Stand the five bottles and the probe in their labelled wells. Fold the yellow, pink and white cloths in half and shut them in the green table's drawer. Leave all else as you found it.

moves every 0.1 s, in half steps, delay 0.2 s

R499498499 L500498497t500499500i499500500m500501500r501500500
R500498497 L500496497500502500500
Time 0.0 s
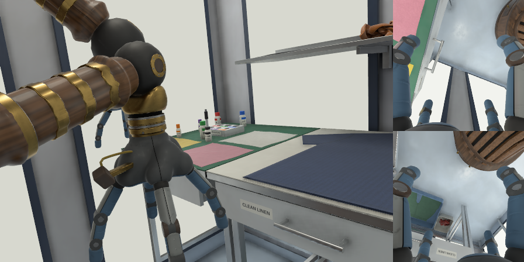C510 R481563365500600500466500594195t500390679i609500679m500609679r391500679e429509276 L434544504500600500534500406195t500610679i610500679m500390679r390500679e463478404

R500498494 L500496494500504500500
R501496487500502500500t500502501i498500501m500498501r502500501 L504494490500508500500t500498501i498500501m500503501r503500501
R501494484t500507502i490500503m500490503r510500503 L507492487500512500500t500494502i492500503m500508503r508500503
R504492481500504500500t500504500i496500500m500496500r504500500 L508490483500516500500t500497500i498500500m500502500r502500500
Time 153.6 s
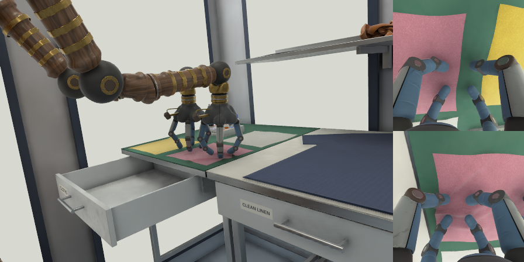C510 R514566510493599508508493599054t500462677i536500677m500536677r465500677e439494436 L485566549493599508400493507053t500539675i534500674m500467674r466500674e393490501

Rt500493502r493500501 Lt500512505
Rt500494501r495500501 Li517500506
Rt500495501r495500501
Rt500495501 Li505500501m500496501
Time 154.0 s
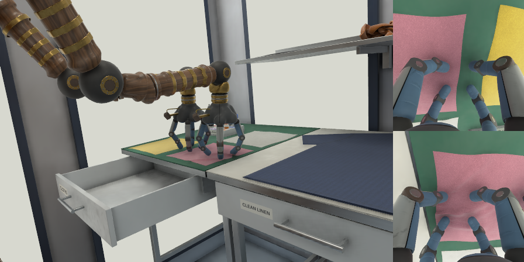C510 R514565510493599508508493599070t500455678i545500679m500545679r456500678e439494436 L484565548494599508400493507068t500545679i542500678m500458678r456500679e393490501

Li505500501m501496501
Rt500497502 Li505500501m501495501
Rt500501501i498500500m500498500r500500501 L499498499i505500501
R503502497t500503499i493500498m500493498r506500498 L500490497m500495501
R504504498t500511496i483500494m500482494r518500494 L500484497i504500501
R504502498t500518493i474500489m500474489r527500489 L500486500i500500501m499500500
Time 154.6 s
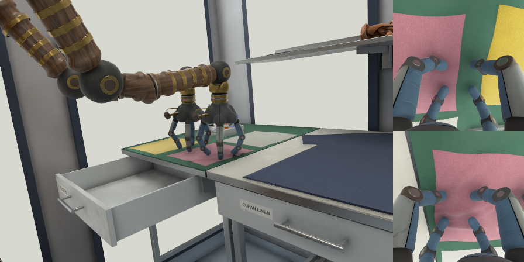C510 R514565510493600507508493599070t500454679i545500679m500545679r455500679e439493436 L484565548494599508400493507073t500546679i546500679m500454679r455500679e393490501

R501500499t500520492i473500488m500474488r527500488 Lt500502500i501500500m500499500r497500500
R500498497t500514495i482500493m500483493r517500493 Li500500499m500500499
R500498497t500506499i493500499m500493499r507500499 L497498500t500504500i502500499m500498500r496500500
R501498496t500500502i502500504m500502504r498500504 L496498502m500498500r497500500
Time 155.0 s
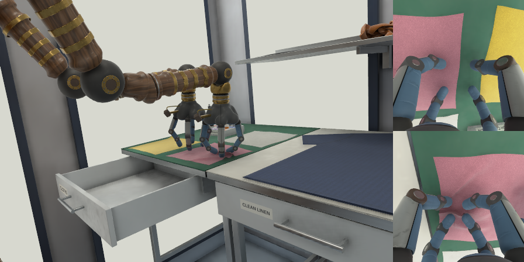C510 R515566509493599507508493599022t500475671i517500667m500517667r483500667e440493436 L485563548493599508400493507076t500547679i548500679m500452679r453500679e393490501

Rt500497504i507500506m500506506r494500506 Lt500503500i503500500m500497500r497500500
R500498497t500495504i509500506m500508506r492500506 L497498500t500503500i503500500m500496500r496500500
R500498497t500495504i508500505m500508505r492500505 L499498501t500503500i503500500
R501498496t500496503i507500504m500507504r493500504 L497498503t500504500i504500500m500496500r496500500
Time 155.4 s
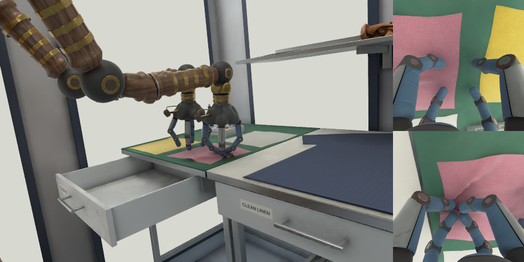C510 R515566509493599508508493599022t500476673i518500671m500518671r482500671e440493436 L484563549493599508400493507082t500551679i551500679m500449679r449500679e393490501

Rt500499502i502500502m500502502r497500502
R498500496 L496498502t500504500i505500500m500496500r496500500
R498500496t500503499i496500499m500496499r504500499 Li503500500
R501500496t500505498i492500497m500492497r508500497 L496498502t500505500i505500500m500495500r495500500
